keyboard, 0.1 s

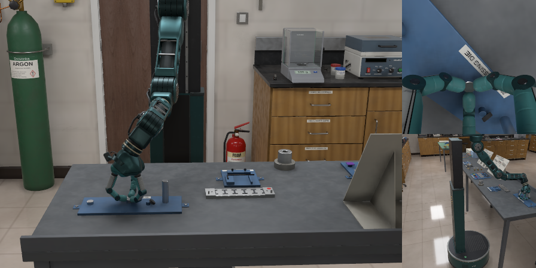R -213 627 1345, 0 100 0, 94 0 35, 14, tips 0 -15 136, 14 8 137, -13 7 137. Base. Camera 640, 0 30 96, 100 0 0

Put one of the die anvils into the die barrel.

> r9 x14
